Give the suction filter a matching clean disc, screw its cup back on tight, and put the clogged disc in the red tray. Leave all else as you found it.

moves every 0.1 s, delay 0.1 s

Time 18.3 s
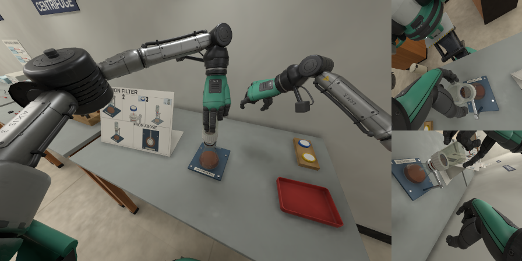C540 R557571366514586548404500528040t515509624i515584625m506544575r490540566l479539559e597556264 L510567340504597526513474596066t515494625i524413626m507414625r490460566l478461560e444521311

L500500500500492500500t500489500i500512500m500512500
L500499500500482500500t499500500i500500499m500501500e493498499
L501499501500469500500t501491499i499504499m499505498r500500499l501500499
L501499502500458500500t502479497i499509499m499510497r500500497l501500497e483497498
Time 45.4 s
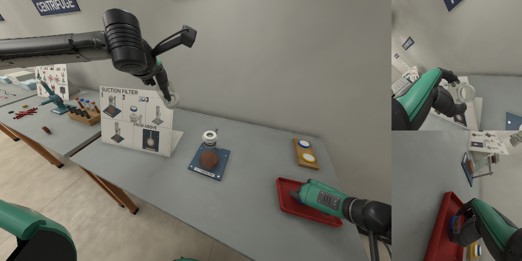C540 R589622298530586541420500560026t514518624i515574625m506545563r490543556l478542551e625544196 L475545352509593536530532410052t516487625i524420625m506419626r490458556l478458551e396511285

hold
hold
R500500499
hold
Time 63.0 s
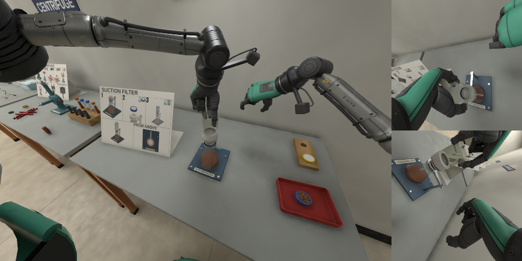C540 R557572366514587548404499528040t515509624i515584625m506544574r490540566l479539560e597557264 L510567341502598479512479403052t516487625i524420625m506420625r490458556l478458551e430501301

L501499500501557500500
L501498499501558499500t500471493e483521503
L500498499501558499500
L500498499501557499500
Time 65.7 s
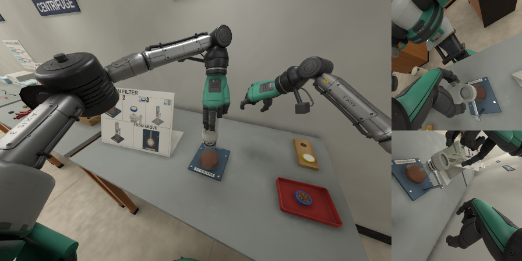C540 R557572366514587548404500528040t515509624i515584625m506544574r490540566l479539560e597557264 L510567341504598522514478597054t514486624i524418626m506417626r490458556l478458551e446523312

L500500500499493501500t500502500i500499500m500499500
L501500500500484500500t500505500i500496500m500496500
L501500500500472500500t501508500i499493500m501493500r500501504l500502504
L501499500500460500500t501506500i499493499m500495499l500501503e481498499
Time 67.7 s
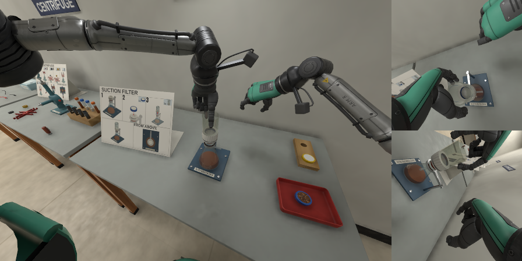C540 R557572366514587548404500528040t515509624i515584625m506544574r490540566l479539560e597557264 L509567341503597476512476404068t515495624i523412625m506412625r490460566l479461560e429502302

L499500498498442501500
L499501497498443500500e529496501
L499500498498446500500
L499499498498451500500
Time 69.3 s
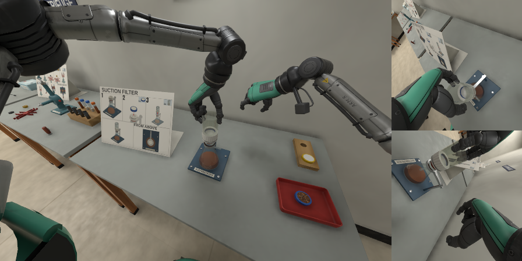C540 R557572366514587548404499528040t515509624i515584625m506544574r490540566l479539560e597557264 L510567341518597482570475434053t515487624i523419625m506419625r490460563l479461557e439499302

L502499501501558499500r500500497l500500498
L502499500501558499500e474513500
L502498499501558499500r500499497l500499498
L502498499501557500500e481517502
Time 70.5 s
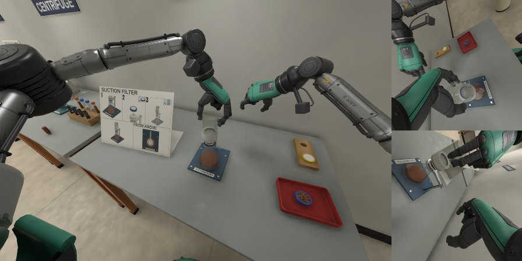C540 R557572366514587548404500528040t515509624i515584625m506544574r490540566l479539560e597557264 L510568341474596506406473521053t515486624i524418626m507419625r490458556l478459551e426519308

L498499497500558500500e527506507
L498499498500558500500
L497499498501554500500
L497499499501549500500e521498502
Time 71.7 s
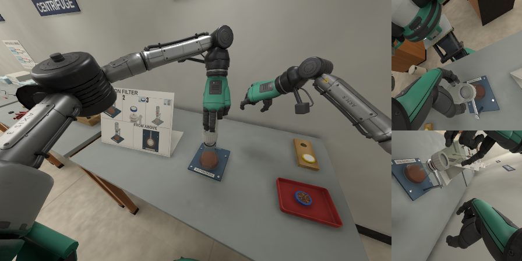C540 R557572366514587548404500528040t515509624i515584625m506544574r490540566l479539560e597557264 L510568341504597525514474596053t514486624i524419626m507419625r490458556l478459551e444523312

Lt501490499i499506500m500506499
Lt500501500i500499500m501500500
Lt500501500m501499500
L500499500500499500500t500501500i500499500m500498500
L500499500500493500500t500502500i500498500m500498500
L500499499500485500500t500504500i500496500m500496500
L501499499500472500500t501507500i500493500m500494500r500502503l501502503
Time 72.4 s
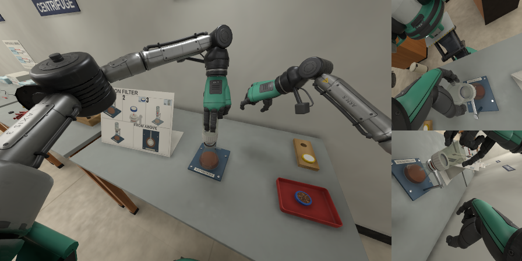C540 R557572366514587548404500528040t515509624i515584625m506544574r490540566l479539560e597557264 L510568341501597526507474596059t514489624i524415626m507415626r490458556l478459551e444523312

L501500500500460500500t501505500i500496500m500496500r500502506l500502505e483497498
L501500501499452500500i499500500m500499500r500502505l500501504
L501499501499446500500l500500502
L501498501499443499500r500500502l500500502e472494494
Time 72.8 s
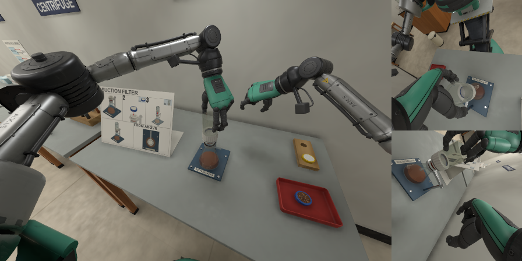C540 R557572366514587548404499528040t515509624i515584625m506544574r490540566l479539560e597557264 L510568341485596522450473582069t515495624i524411626m507411626r490460561l478460555e438522311

L501498501499442499500t500499500r500500502
L500499502499442500500r500500502
L500500502499442500500r500500502l501500502e478486489
L500499502500442500500r500500502
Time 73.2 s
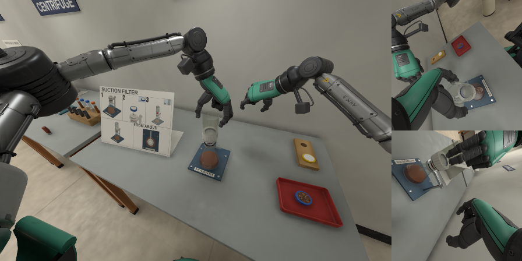C540 R557572366514587548404500528040t515509624i515584625m506544574r490540566l479539560e597557264 L510567341474596504405473515067t515494624i523412626m507412626r490460563l478461557e427520308

L499499501499442500500r500500502
L499500501499443499500l500500501e494482491
L499500501499442500500r500500501
L499499501499442500500
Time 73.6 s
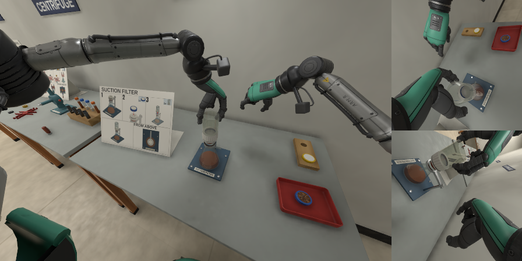C540 R557572366514587548404500528040t515509624i515584625m506544574r490540566l479539560e597557264 L510567341482596481434474429067t515494624i523412626m507412626r490460566l478461559e422510303

L499499501499442500500e514480496
L498500500499442500500
L498500499499442501500e524482498
L498501499499442501500
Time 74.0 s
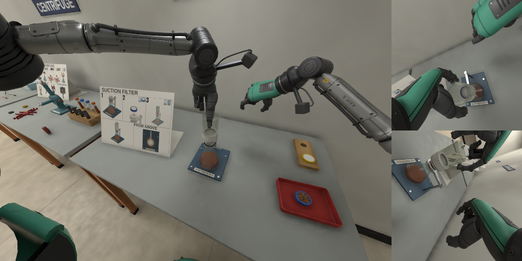C540 R557572366514587548404500528040t515509624i515584625m506544574r490540566l479539560e597557264 L509568341500597474501474403067t515494624i523412626m507412626r490460566l478461559e427504302

L498500499499442500500e529489500
L498500498498442500500
L498500498498442501500e530495501
L499500498498446501500
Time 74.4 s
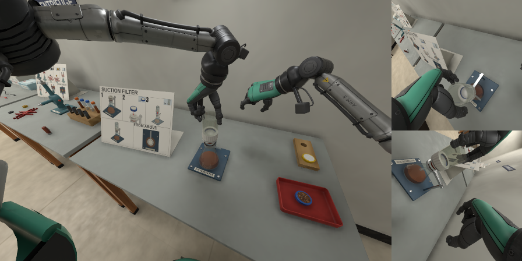C540 R557572366514587548404500528040t515509624i515584625m506544574r490540566l479539560e597557264 L509567341520597484574474438067t515494624i523412626m507412626r490460566l478461559e438499302

L500500498499452500500
L500500498499462500500
L500500499499473500500t500498500m500502500
L500500499499485500500t500492500i500506500m500507500
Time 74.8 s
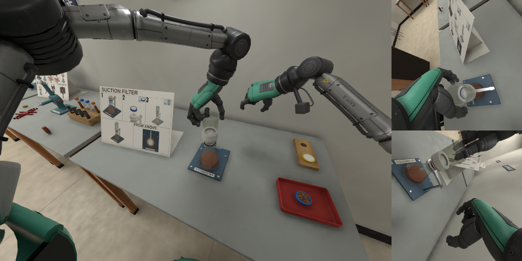C540 R557572366514587548404500528040t515509624i515584625m506544574r490540566l479539560e597557264 L509567341526597499597474496067t515494624i523412626m507412626r490460566l478461559e446500303

Lt500488500i500511500m500512500
L500499500500506500500t500493501i500511500m500512500e499497498
L499500500501517500500t500501500i500511500m500507500
L500500501501529500500t500491499i500502499m500504498r500500499
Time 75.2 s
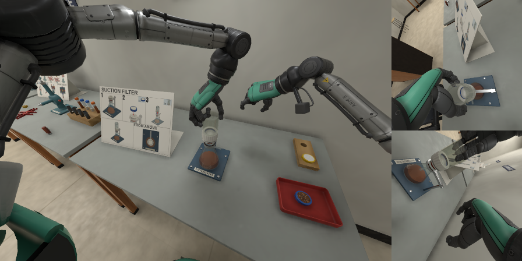C540 R557572366514587548404500528040t515509624i515584625m506544574r490540566l479539560e597557264 L509567341525597499597475498056t515491625i523420626m507419626r490460566l478461559e448500303

L501500501501540499500t501478497i499506499m499508497r500500497l501500498e486497498
L502499501501549499500t501466494i499509498m499512496
L501499501501555500500i499512498r500500497l501500497
L501499501501557500500i499515498m500516496r500500497e472505499
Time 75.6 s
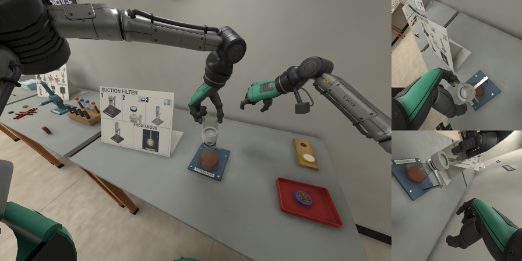C540 R557572366514587548404499528040t515509624i515584625m506544574r490540566l479539560e597557264 L509568341520597484577474442054t516488624i523419625m506419625r490460563l479461557e442499302

L501499501501558499500l501500498e471504497
L501499500501558499500t499471494r500500497l500500498
L501498500501558499500l500500498
L501498499501558499500e474517501
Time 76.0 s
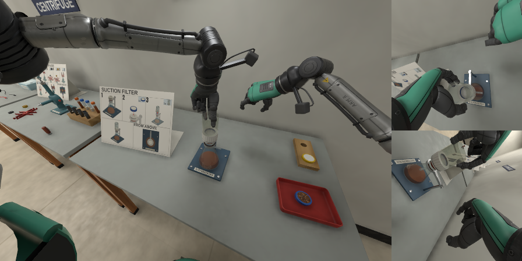C540 R557572366514587548404499528040t515509624i515584625m506544574r490540566l479539560e597557264 L510568341500597474506474404053t517487624i524419625m506419625r490460560l479461555e431502302

L501498499501558499500r500499497l500499498
L501498499501558499500e484519503
L500498498501558499500
L499498498501558499500i498516498m500517496r499499499l500499498
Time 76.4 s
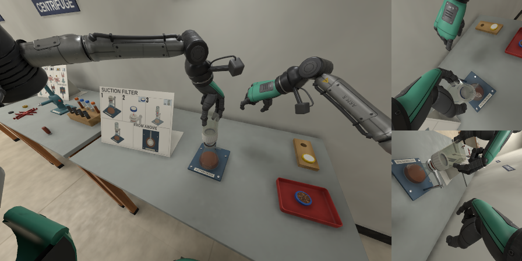C540 R557572366514587548404499528040t515509624i515584625m506544574r490540566l479539560e597557264 L510568341480596482430473433053t516486624i524419626m506419625r491459557l479460552e422510303

L499498498500558499500e504519508
L499498498500558499500
L498498498501558499500t499473494i498517497m500518495r500498499e515514509
L498498498501558499500
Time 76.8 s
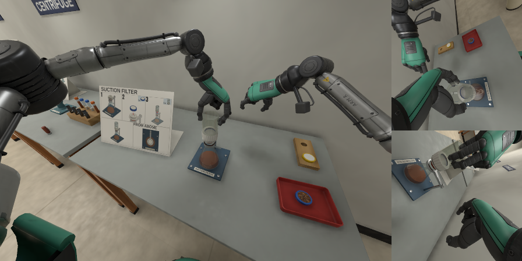C540 R557572366514587548404499528040t515509624i515584625m506544574r490540566l479539560e597557264 L510568340474596503404473510053t515486624i524418626m506418626r490459557l478459551e424517307

L498498498501558500500e526508509
L497498499500558500500
L497499499500558500500e528504506
L498499499501555500500
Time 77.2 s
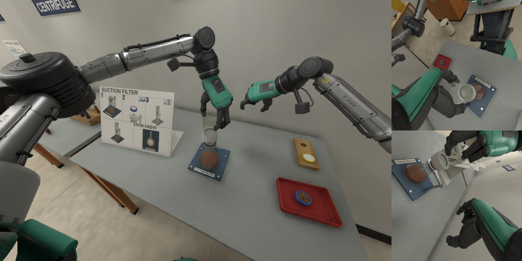C540 R557572366514587548404500528040t515509624i515584625m506544574r490540566l479539560e597557264 L510568341486597522446474580053t514486624i524419625m506418626r490457556l478459551e434522310

L498499500501549500500
L498499500500538501500e518497501
L499499500500527501500
L500499500501515500500
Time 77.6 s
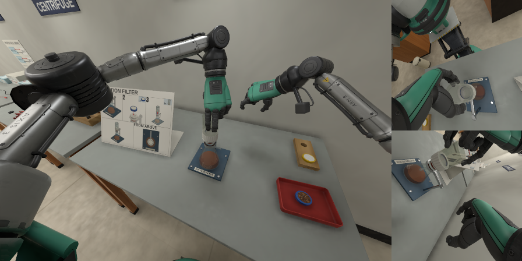C540 R557572366514587548404500528040t515509624i515584625m506544574r490540566l479539560e597557264 L510568341501597526506474597053t513486624i524419625m506418625r490457556l478459551e443523312

hold
L500498500
hold
Lt502476496i498514498m500515496
Lt501490499i499506500m500507499
Lt500501500i500499500m500499500
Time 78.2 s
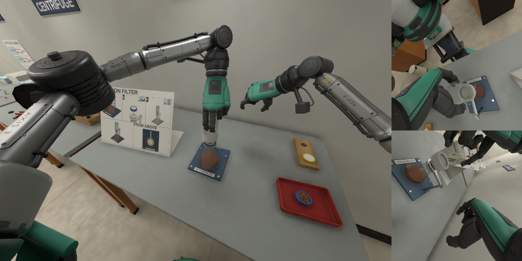C540 R557572366514587548404500528040t515509624i515584625m506544574r490540566l479539560e597557264 L510568341504597525514474596053t514487624i524419625m506418625r490457556l478459551e444522312

Lt500501500i500499500
L500499500t500502500i500499500m500499500
L500499500500493500500t500502500i500499500m500499500
L500499500500484500500t500505500i500496500m500496500
L501500500499472500500t500506500i500493500m500493500r500500503l501502502
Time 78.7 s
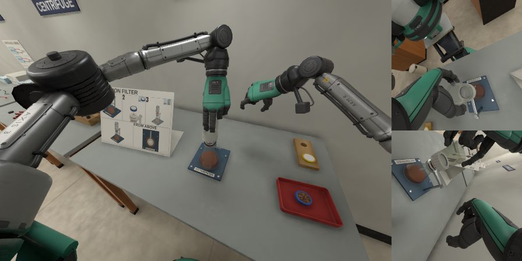C540 R557572366514587548404500528040t515509624i515584625m506544574r490540566l479539560e597557264 L510568341503597526510474596058t514489624i524416626m506416626r490457556l478459551e444522312

L501500500499461500500t501505500m500495500r500501504l500502505e486498499
L501499500499452500500t501502500i500498500m500499500r500502507
L501498500499446500500i500502500m500502500
L501499501499443500500r500500503l500499503e473495494
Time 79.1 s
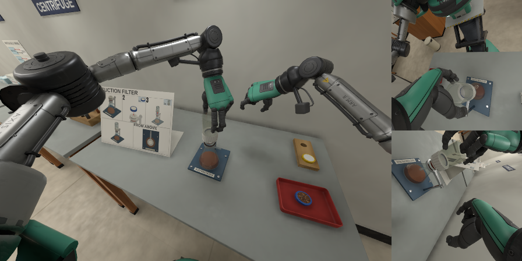C540 R557572366514587548404499528040t515509624i515584625m506544574r490540566l479539560e597557264 L510568341489596524458474587070t514495624i524410626m506410626r490458560l478461555e437522311

L501499502499442500500r500500502l500499503
L500500502499442500500r500500502e474489491
L500501501499442500500
L500499502499442500500
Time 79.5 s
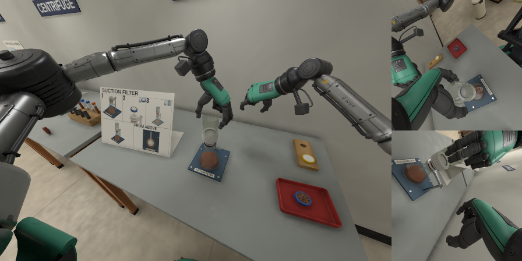C540 R557572366514587548404500528040t515509624i515584625m506544574r490540566l479539560e597557264 L510568341474596507407473525068t515495624i524412626m506412626r490459564l478460558e427520308

L500499501499442500500r500501501l501501501e489482490
L499500501499442500500
L498499501499442500500e502478492
L499499501499442500500
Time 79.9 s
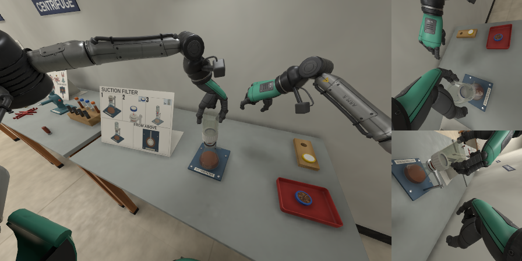C540 R557572366514587548404500528040t515509624i515584625m506544574r490540566l479539560e597557264 L510568341478596485421473445068t515495624i524412626m506412626r490460566l479461559e422512304

L499500500499442500500
L498501500499442500500e520481497
L498500500499442501500
L498500499499442501500
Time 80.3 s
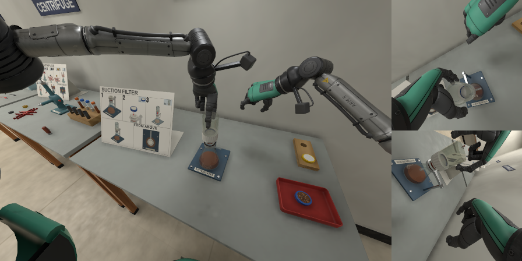C540 R557572366514587548404500528040t515509624i515584625m506544574r490540566l479539560e597557264 L510568341498597474491474404068t515495624i524412626m506412626r490460566l479461559e427504302

L498500498499442501500e528489500
L498500498499442500500
L499500498498443500500e529495501
L499500497498446501500
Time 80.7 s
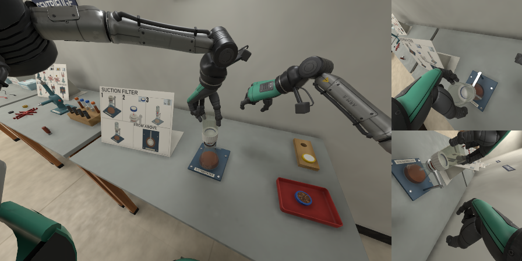C540 R557572366514587548404500528040t515509624i515584625m506544574r490540566l479539560e597557264 L509568341520597484574474438068t515495624i524412626m506412626r490460566l479461559e441499302

L500499498499451501500
L500500498499462500500
L500500499499474500500t500497501i500501500m500502500e508502501
L499500499499486500500t500492501i500507500m500507500
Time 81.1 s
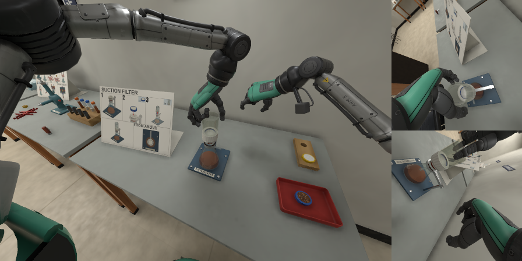C540 R557572366514587548404500528040t515509624i515584625m506544574r490540566l479539560e597557264 L509568341526597498596474492068t515495624i524412626m506412626r490460566l479461559e446499303

L499500499500495500500t500487500i500511500m500512500
L500500500500499500500t500501500i500511500m500512500
Lt500500499i499500500m500501500
Lt501488499i499504499m500504498r500500498l500500499
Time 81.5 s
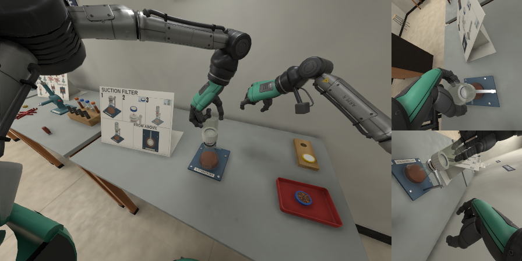C540 R557572366514587548404500528040t515509624i515584625m506544574r490540566l479539560e597557264 L509568341525597502597474505056t515491625i524419626m506420626r490460566l479461559e448500303

Lt502474497i499508499m500508497r500500497l500500497
Lt503470495i499512498m500511496l501500497
L499499500500506500500t503472496m500512497r500500497
L499500501500515500500t503470494i499517497m500516496r500500497l501499498
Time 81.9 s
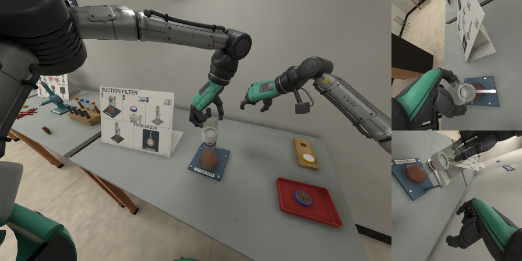C540 R557572366514587548404499528040t515509624i515584625m506544574r490540566l479539560e597557264 L509568341525597501597475505054t515489624i524420625m506420625r490460563l479461557e448500303

L499500501501528499500i499517498l501500498e489497498
L500499502501539499500r500500497l500500498
L500499502501547499500t501470495l500500498e481498498
L501499502501553499500
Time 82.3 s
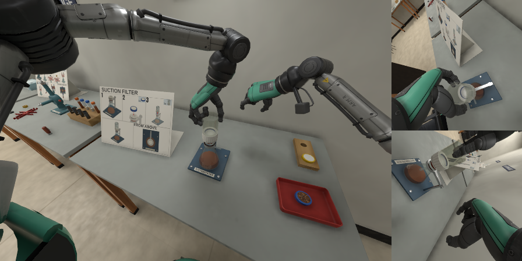C540 R557572366514587548404499528040t515509624i515584625m506544574r490540566l479539560e597557264 L509568341524597491591475468053t516488624i524420625m506421625r490460560l479461555e445499303

L502499501501556499500r500499498l500499498e473503498
L502499501501556499500
L502499500501556499500e472509499
L502499500500556499500t501471494r499499498l500499499
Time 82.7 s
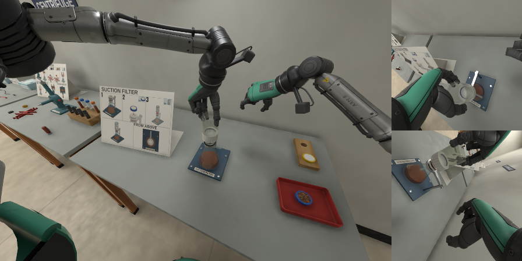C540 R557572366514587548404500528040t515509624i515584625m506544574r490540566l479539560e597557264 L509568341510597477539475411053t516488625i524420626m506420625r490459558l479460552e434500302

L502499499500556499500e476515501
L502499498501556499500
L502498498501556499500i498517497r500498499l500499499
L501498498500556500500e490520505
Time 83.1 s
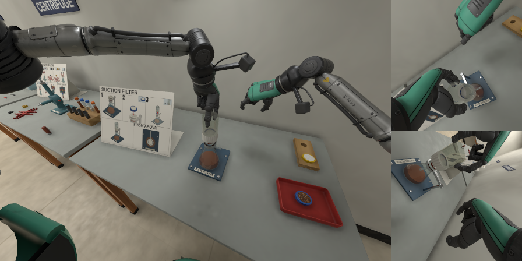C540 R557572366514587548404499528040t515509624i515584625m506544574r490540566l479539560e597557264 L510568341489597477460474412053t516487624i524419626m506420625r490459556l478459551e424507302

L501498497500556500500
L500498497501557499500e501518507
L499498497500557499500t500473495
L499498497500556500500e514514509
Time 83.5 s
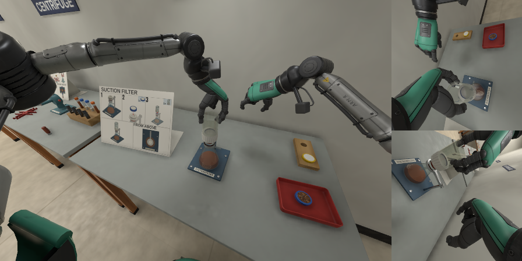C540 R557572366514587548404499528040t515509624i515584625m506544574r490540566l479539560e597557264 L510568341474596493408474472053t516487624i524419626m506420626r490457556l478458551e422515305

L499498497500552500500
L498498497500547499500
L498498498499537500500e517506506
L498498499499527500500
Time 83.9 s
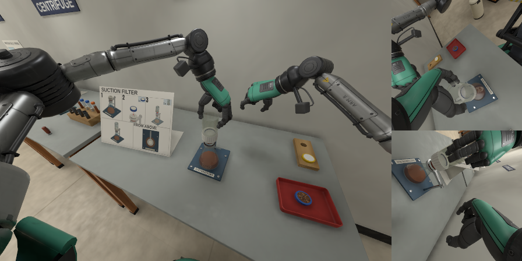C540 R557572366514587548404499528040t515509624i515584625m506544574r490540566l479539560e597557264 L510568341477596513414474545053t515486624i524418626m506419626r490457556l478458551e428521309

L498498499499519500500
L498499499500514501500
L498499499500512501500
L498498499499512500500t498474495i499519497
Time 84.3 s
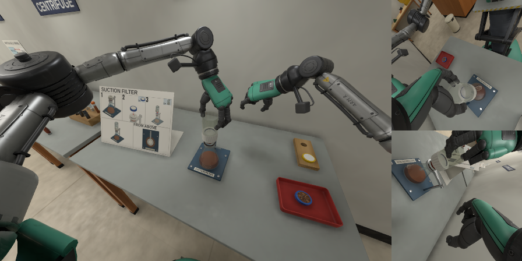C540 R557572366514587548404499528040t515509624i515584625m506544574r490540566l479539560e597557264 L511568341482596520433474569053t516486624i524418626m506419626r490457556l478458551e433522310

L498499499499510500500
L498499499499506501500
L498498499499504501500e504497500
L498499500500504501500
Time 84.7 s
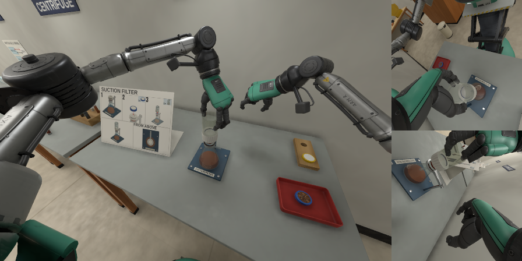C540 R557572366514587548404499528040t515509624i515584625m506544574r490540566l479539560e597557264 L511568341485597521442474577052t517486624i523418626m506420626r490457556l478458551e435523311

L498499499500505501500
L498499499499505500500t496474495
L498499500499505500500
L498499500499504501500
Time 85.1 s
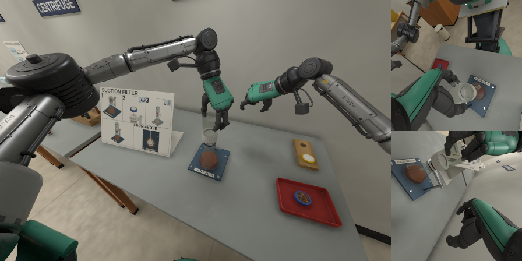C540 R557572366514587548404499528040t515509624i515584625m506544574r490540566l479539560e597557264 L511569341487597522447474581052t517486624i524418626m506420626r490457556l478458551e435523311

L498499500500504501500
L498499500500505501500
L498499500499505501500
L498499500499505501500t495474495
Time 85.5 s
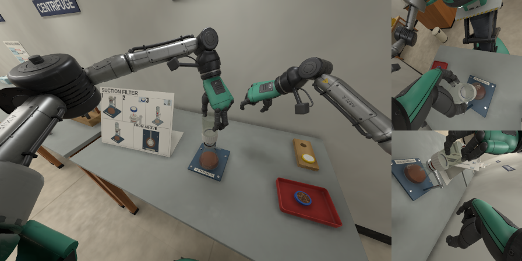C540 R557572366514587548404499528040t515509624i515584625m506544574r490540566l479539560e597557264 L511569341488596523452474584052t517486624i523418626m505420626r490457556l478458551e436523311

L499500500500499500500
hold
Lt493474494
hold
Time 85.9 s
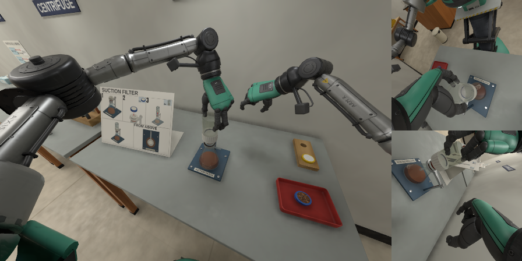C540 R557572366514587548404499528040t515509624i515584625m506544574r490540566l479539560e597557264 L511569341488596524451474583052t517487624i523418625m506420626r490457556l478458551e436523311

hold
L500500500500500500500
hold
Lt493474494i500518497
hold
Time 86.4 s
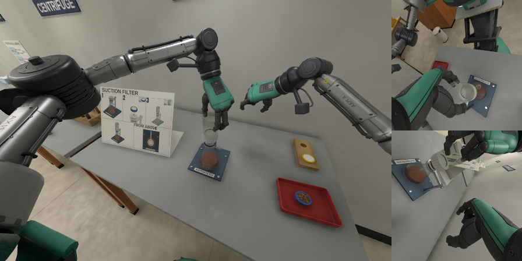C540 R557572366514587548404500528040t515509624i515584625m506544574r490540566l479539560e597557264 L511569341489596524451474583054t516488624i524418626m506420626r490457556l478458551e436523311

Lt495483498i500512499m501511498
Lt499496500i499503500m500502500
L499499500t500501500i499499500m500499500
Lt500501500i499498500m500499500
L499497500499501501500t500501500i500498500m500498500
L499491500t500502500i500498500m500498500
L499482499t500507500i500494500m500494499r500501502l500501501
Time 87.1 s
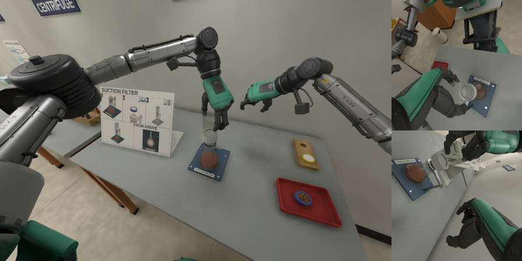C540 R557572366514587548404500528040t515509624i515584625m506544574r490540566l479539560e597557264 L511568341488597523452474584058t516489624i523415626m506417626r490457556l478458551e436523311

L499473499500499500500t499511500i500488500m500488499r500503503l501503503
L496470500500495498500t499510500i500490500r500501505l500502504
L490476503500486492500i500496500m500494500r500501504l501502506e476495494
L482483506499478488500r500499505e461500491
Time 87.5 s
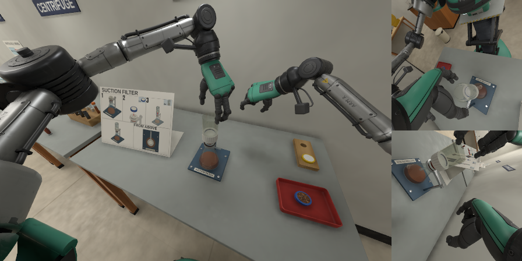C540 R557572366514587548404499528040t515509624i515584625m506544574r490540566l479539560e597557264 L510557341490597523446475581079t515499624i524404626m506406625r490459560l478460554e436520310

L473487508498475486500r500501505l501500504e452506487
L466487510499475486500r500501504l500500502e447507481
L460487511499476486500l500500502e448509477
L458487512499478487500e453510475
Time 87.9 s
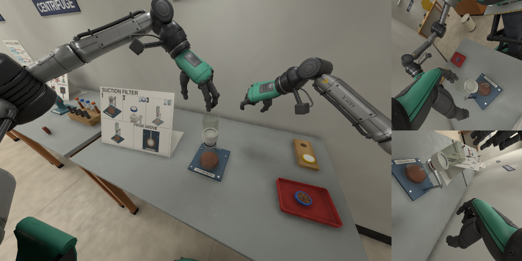C540 R557572366514587548404500528040t515509624i515584625m506544574r490540566l479539560e597557264 L496551346504598520414493551080t515501624i524405626m506405625r490460565l478461559e411522302

L463490511499481489500r500500501
L471493508499485491500
L481496506500489494500
L489498503500493497500
